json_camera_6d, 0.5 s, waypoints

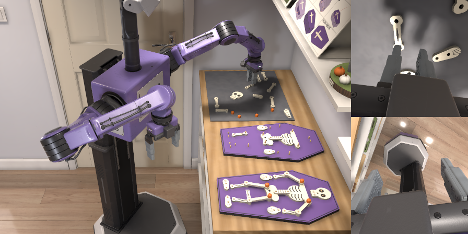R -42 109 1312, 1 81 59, -78 38 -50, 94. L 417 -201 2103, 1 81 59, 50 50 -70, 27. Base. Camera 1146, -1 -81 -59
{"right": {"position": [-0.042, 0.109, 1.312], "rotation": [0.630, 0.450, -0.633, -0.776, 0.379, -0.504], "gripper": 0.094}, "left": {"position": [0.417, -0.201, 2.103], "rotation": [0.865, -0.303, 0.401, 0.502, 0.501, -0.705], "gripper": 0.027}, "base": [0.000, 0.000, 0.000]}

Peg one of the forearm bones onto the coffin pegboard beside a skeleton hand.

{"right": {"position": [-0.042, 0.109, 1.312], "rotation": [0.630, 0.450, -0.633, -0.776, 0.378, -0.504], "gripper": 0.094}, "left": {"position": [0.417, -0.202, 2.136], "rotation": [0.751, -0.398, 0.527, 0.660, 0.432, -0.614], "gripper": 0.027}, "base": [0.000, 0.000, 0.000]}
